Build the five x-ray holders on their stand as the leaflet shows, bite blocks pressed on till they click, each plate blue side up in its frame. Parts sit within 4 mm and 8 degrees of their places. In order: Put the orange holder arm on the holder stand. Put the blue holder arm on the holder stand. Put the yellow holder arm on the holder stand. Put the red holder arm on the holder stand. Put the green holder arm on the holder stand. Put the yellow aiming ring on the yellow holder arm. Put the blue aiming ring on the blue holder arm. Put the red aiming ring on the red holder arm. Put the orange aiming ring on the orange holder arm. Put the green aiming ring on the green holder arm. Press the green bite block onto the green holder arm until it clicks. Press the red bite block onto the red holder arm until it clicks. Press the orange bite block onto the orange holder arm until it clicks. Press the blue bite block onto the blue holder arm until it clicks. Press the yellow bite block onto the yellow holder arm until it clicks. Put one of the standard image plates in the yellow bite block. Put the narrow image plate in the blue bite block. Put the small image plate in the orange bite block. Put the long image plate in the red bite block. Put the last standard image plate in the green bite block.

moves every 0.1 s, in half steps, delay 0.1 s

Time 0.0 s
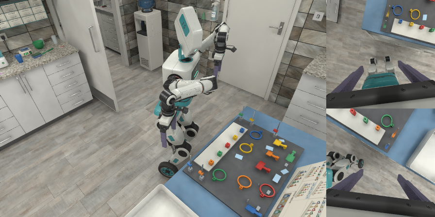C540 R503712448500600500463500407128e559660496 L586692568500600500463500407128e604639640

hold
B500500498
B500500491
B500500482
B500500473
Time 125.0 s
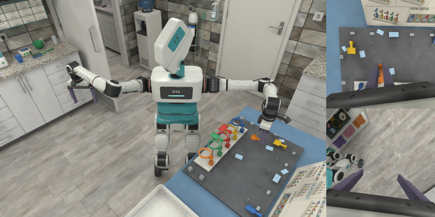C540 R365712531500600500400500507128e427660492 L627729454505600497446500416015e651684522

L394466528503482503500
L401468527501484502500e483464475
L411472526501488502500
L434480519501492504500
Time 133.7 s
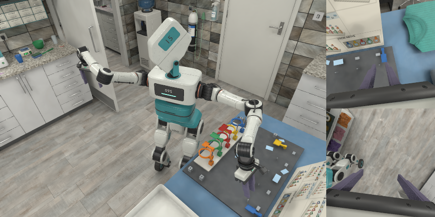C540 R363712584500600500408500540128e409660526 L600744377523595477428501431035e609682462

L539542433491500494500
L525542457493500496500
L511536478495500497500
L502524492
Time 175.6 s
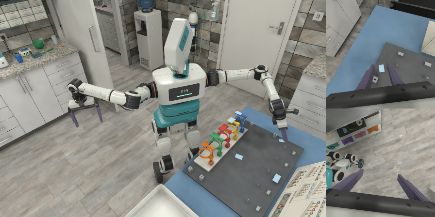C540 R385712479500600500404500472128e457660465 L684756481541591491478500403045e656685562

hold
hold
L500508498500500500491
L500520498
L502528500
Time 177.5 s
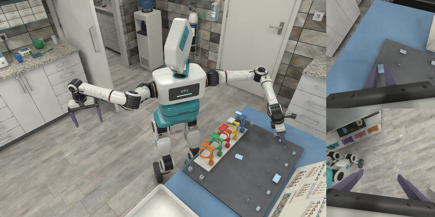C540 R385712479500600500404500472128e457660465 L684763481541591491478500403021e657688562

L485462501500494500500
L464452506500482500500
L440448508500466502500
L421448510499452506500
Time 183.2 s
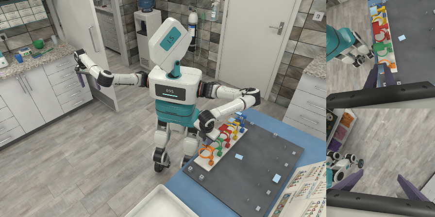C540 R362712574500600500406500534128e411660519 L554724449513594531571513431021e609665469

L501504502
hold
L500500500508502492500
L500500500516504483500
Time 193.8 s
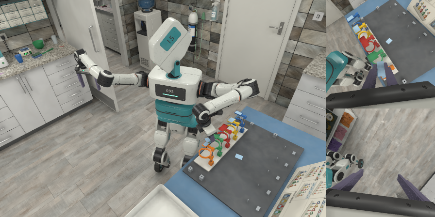C540 R362712574500600500406500534128e411660519 L556720454531593521536509407026e602653473

L431500537
L452500528
L471500516
hold
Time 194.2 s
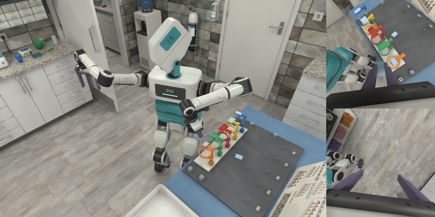C540 R362712574500600500406500534128e411660519 L544719460531593522535510407026e594650471

hold
L500500500
hold
B500500502
B500500511
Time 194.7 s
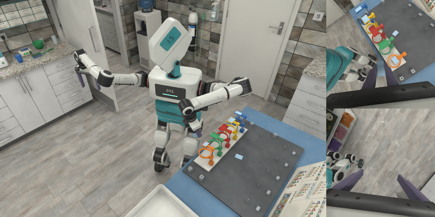C540 R362712574500600500406500534128e411660519 L544719460530593522535510407026e594650471

B500500526
R500498498 L502500499 B500500541
R501498496 B500500554
L502500500 B500500563
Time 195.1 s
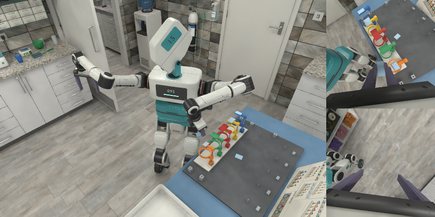C540 R361712559500600500403500526128e417660507 L553719463528593524544510411026e604650481

R500500498 L502500500 B500500568
B500500569
B500500566
B500500559
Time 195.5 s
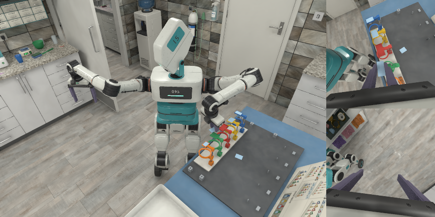C540 R364712530500600500400500508128e427660492 L571719471523593529559510420026e616650495

B500500549
L498500500500500498500 B500500535
R500500502 B500500520
hold
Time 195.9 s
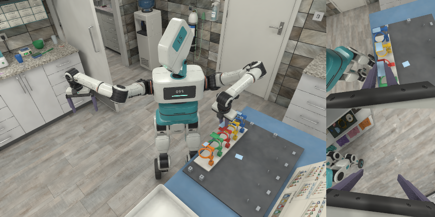C540 R372712506500600500400500492128e440660478 L585720480518593532571510431026e625650512

R497502503
hold
R500500500
hold
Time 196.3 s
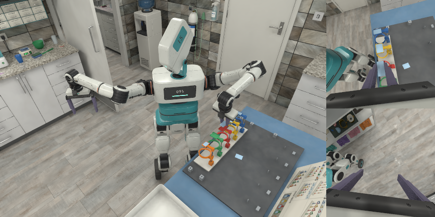C540 R371712506500600500400500491128e439660478 L585719481519593533572510431026e625650512

hold
hold
L500510500
L500520500500502500500
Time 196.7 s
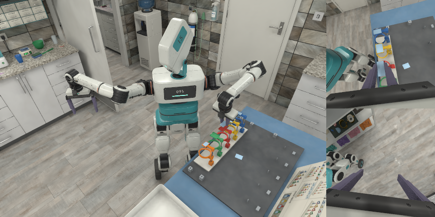C540 R372712506500600500400500491128e440660478 L585720481519593533572510431026e625650512

L500524500
L500522500
L500516500
L500510500
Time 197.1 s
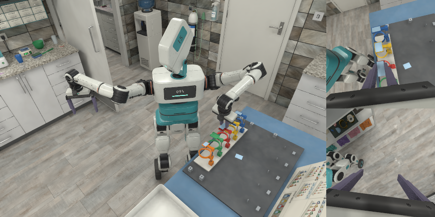C540 R372712506500600500400500491128e440660478 L585725481519593533571510430026e626652510

hold
L502500500
L502500500505500495500
L500502500508502492500
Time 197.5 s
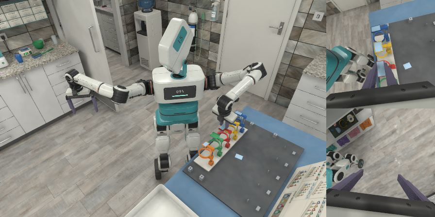C540 R372712506500600500400500491128e440660478 L586725481519592533571510430026e626652510

L498502500506502491500
L500502498498500493500
L502502499488500489500
L502504500485500486500
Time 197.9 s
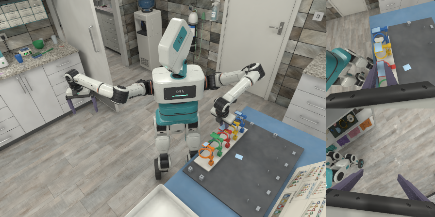C540 R372712506500600500400500491128e440660478 L586726480527591532571504430026e622650508

L500502500488500489500
hold
L500500500
hold
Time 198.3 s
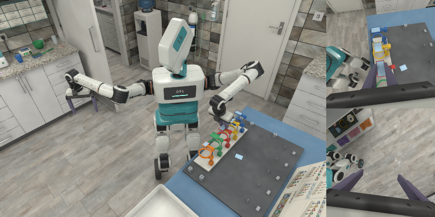C540 R372712506500600500400500491128e440660478 L586726480531591528571497430026e621649509

L500500500502500500510
L500500500500500500506
L500500500500500500500
hold
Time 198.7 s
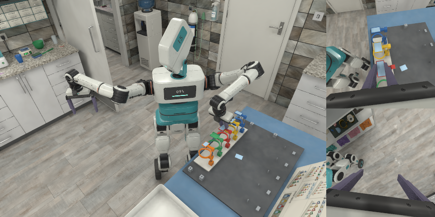C540 R372712506500600500400500491128e440660478 L586726480531591528571497430036e621649509

hold
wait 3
L502500499
L505500497
hold
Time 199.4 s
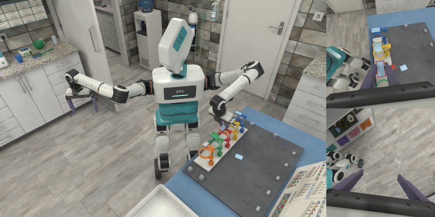C540 R372712506500600500400500491128e440660478 L586726480531591528571497430032e621649509

hold
L498500501
hold
hold
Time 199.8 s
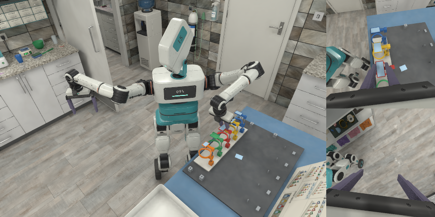C540 R372712506500600500400500491128e440660478 L586726480531591528571497430032e621649508

hold
L500486498500500500523
L503474495
L514472483500498500500e496490507
